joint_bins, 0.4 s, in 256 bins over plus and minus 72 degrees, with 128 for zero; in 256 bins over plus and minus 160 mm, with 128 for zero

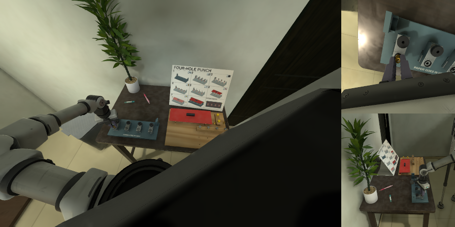R joints -55 101 117 96 81 62 149, 749 112 65, 0 0 -100, -11 -99 0, 12. Torso joints 670. Camera 235 -35 703, 53 -28 -80, -47 -88 0

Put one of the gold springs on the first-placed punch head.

128 128 128 128 128 128 128 52 128
